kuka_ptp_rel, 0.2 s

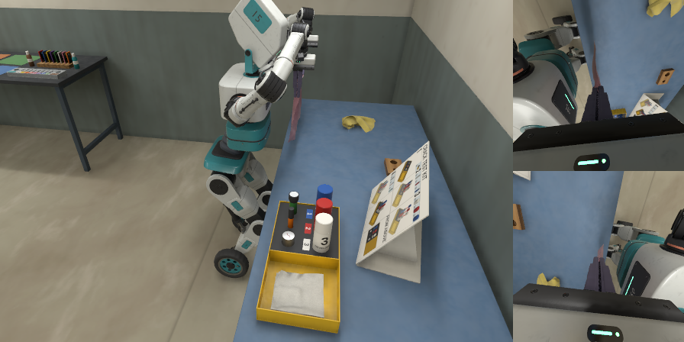R joints 138 37 -83 106 -40 104 -11, 281 -116 317, 0 11 -99, -100 -2 0, 2. L joints 156 53 -105 113 -28 87 157, 274 126 329, 1 -42 -91, 100 3 0, 2. Torso joints 280. Base. Camera 414 -1517 888, -18 80 -57, 98 21 -1

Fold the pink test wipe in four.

R: PTP_REL {A1 -0.32, A2 0.16, A3 -0.19, A4 0.10, A5 -0.39, A6 -0.12, A7 -0.29}
R: GRIP(0.0)
L: PTP_REL {A1 -0.34, A2 0.08, A3 -0.19, A4 0.07, A5 -0.35, A6 -0.19, A7 -0.27}
L: GRIP(3.6)
